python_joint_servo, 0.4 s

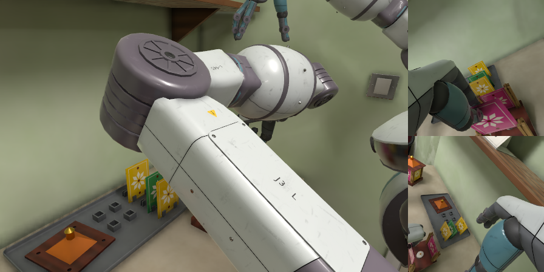R joints 28 123 43 85 134 -85 -12, 598 -418 1397, 0 0 -100, 82 57 0, 119, tips 21 -14 152, 30 130 154, 6 130 155. L joints 155 -2 -87 108 79 -103 115, 542 -270 1088, 12 1 -99, -98 -14 -12, 0, tips 21 -49 153, 25 -66 155, 9 -55 78. Torso joints 291. Base. Camera 283 417 1411, 48 -80 -37, -85 -53 4
right.servo_j([0.489, 2.149, 0.748, 1.477, 2.344, -1.487, -0.217])
right.gripper.move(0.119)
right.move_thumb(0.021, -0.014, 0.152)
right.move_index(0.030, 0.130, 0.154)
right.move_middle(0.006, 0.130, 0.155)
left.servo_j([2.700, -0.032, -1.515, 1.887, 1.380, -1.792, 2.010])
left.gripper.move(0.000)
left.move_thumb(0.021, -0.049, 0.153)
left.move_index(0.025, -0.066, 0.155)
left.move_middle(0.009, -0.055, 0.078)
torso.move(0.291)
base.move(0.000, 0.000, 0.000)

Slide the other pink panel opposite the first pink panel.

right.servo_j([0.491, 2.151, 0.750, 1.474, 2.345, -1.489, -0.217])
left.servo_j([2.646, -0.046, -1.586, 1.937, 1.320, -1.761, 2.083])
left.move_thumb(0.022, -0.060, 0.148)
left.move_index(0.027, -0.055, 0.150)
left.move_middle(0.009, -0.055, 0.079)
torso.move(0.290)
